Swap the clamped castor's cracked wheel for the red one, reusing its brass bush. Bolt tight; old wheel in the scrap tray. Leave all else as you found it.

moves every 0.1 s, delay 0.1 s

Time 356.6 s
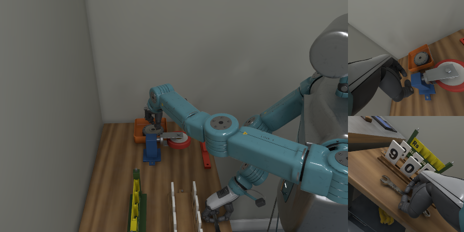C533 R536718423495600492401494490004t518533605i518560610m507545563e582678501 L482676502500600500550500413004t517467606i518439608m506457574e533627422

R500500500t499495500i499506498m500499506
Rm500500506
Rt500500501m500500506
Rm500500505
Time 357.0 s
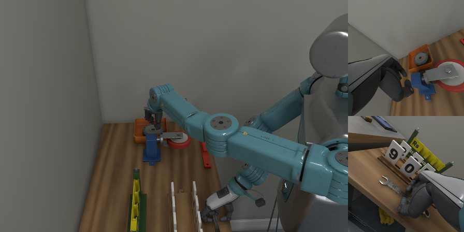C533 R536718423495600492401494490013t517528606i517566608m507544569e582678501 L482676502500600500550500413004t517467606i518439608m506457574e533627422

Rm500499504
hold
Ri500499500
hold
R500495500m500500501 L500497498
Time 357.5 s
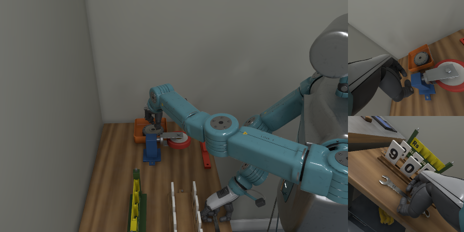C533 R536718423495600492401494490012t518528607i517566608m507543574e582678501 L482676502500600500550500413004t517467606i518439608m506457574e533627422

R500487500 L501491494
R503479500e493493502 L501486490
R509475500498499499500e494493504 L501484488
R512473501e495495504 L501484489
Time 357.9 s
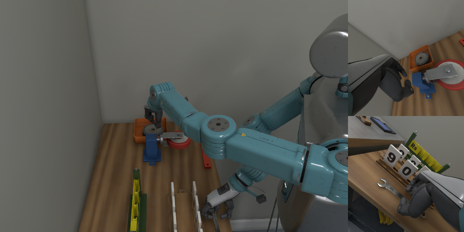C533 R537712423495599491401494489012t518528607i517566608m507543574e580676502 L482672499500600500550500414004t517467606i518439608m506457574e529625415

R511473502 L501484490
R509477501501500500500 L501487491
R506484500502501500500 L501491493
R504491500 L501495496
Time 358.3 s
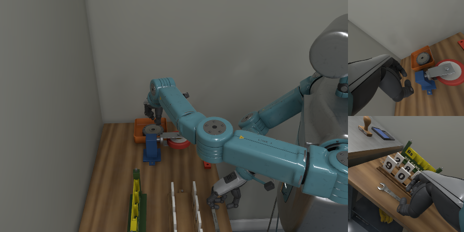C533 R541701424496599490401495489012t518528607i517566608m507543574e578675501 L482666495500600500550500414004t517467606i518439608m506457574e526623410

R502496500
hold
hold
R500500500
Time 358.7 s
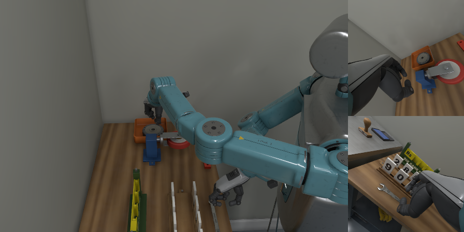C533 R542700424496600491401495490012t518528607i517566608m507543574e577674500 L482665495500600500550500413004t517467606i518439608m506457574e526623409

hold
hold
hold
hold
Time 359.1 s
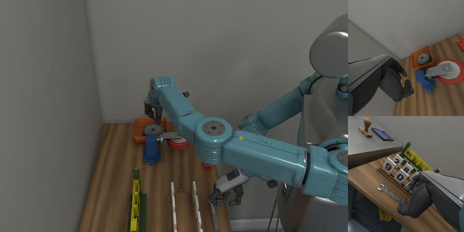C533 R542699424496600491401495490012t518528607i517566608m507543574e577674500 L483665495500600500550500413004t517467606i518439608m506457574e526623409

hold
hold
hold
hold
